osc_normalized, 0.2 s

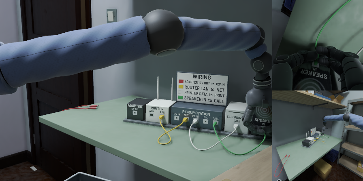R 1025 -544 41, 16 1 -99, -61 79 -9, 0, tips 0 -11 159, 15 5 160, -15 11 161. Base. Camera -67 -1240 474, 58 78 -22, 80 -60 0

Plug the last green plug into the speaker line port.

[0.020, 0.008, -0.001, -0.005, 0.000, 0.009, 1.00, 0.000, 0.000, 0.000, 0.000, 0.000, 0.000, 0.000, 0.000, 0.000, 0.000, 0.000, 0.000]
